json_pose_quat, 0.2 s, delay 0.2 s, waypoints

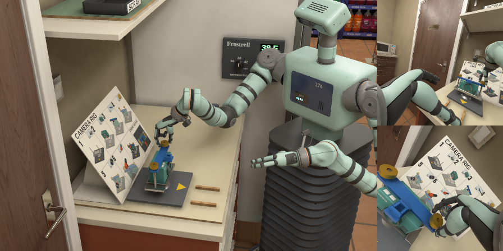R 601 -234 163, 0 -1 -100, 66 -76 0, 9, tips -3 24 104, 28 55 105, 6 36 61. L 434 88 183, 26 -86 -45, -95 -16 -25, 81, tips 13 10 103, 18 -89 104, 3 -89 105. Base. Camera 1340 871 952, -54 -70 -48, -79 61 -1
{"right": {"position": [0.601, -0.234, 0.163], "rotation": [0.002, 0.937, 0.350, -0.003], "gripper": 0.009, "thumb": [-0.003, 0.024, 0.104], "index": [0.028, 0.055, 0.105], "middle": [0.006, 0.036, 0.061]}, "left": {"position": [0.434, 0.088, 0.183], "rotation": [0.250, 0.606, -0.597, 0.463], "gripper": 0.081, "thumb": [0.013, 0.010, 0.103], "index": [0.018, -0.089, 0.104], "middle": [0.003, -0.089, 0.105]}, "base": [0.000, 0.000, 0.000]}

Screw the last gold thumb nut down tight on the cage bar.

{"right": {"position": [0.601, -0.234, 0.164], "gripper": 0.000, "thumb": [0.009, 0.029, 0.103], "index": [0.019, 0.049, 0.104]}, "left": {"rotation": [0.250, 0.605, -0.597, 0.463]}, "base": [0.000, 0.000, -0.001]}
